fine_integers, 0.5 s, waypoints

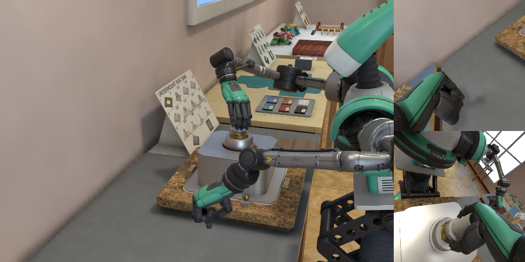R 446 -28 1015, -1 0 -100, -66 75 1, 54, tips 15 13 125, 21 82 125, 4 80 125, -12 80 121, -26 82 111. L 421 415 903, 1 0 -100, -100 -9 -1, 0, tips 22 -44 81, 17 -48 125, 6 -43 75, -10 -40 66, -22 -38 60. Base. Camera 168 1330 1513, 28 -89 -36, -95 -30 0
44611,-2838,101490,11042,-29340,-84,5366,1495,1257,12450,2114,8242,12534,429,8003,12549,-1204,7965,12137,-2647,8245,11094,42101,41538,90320,-23148,21176,-109,0,2152,-4367,8055,1731,-4784,12454,580,-4328,7450,-995,-4049,6626,-2218,-3838,5974,0,0,0

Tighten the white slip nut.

44544,-2707,101399,-3982,-31146,8,3319,1782,4876,11521,2005,6160,12239,438,6873,12267,-1204,7528,12138,-2740,7690,10906,42109,41485,90326,-23148,21175,-103,0,2149,-4375,8061,1726,-4803,12460,579,-4328,7442,-1041,-4022,6627,-2271,-3834,6050,-12,-5,0
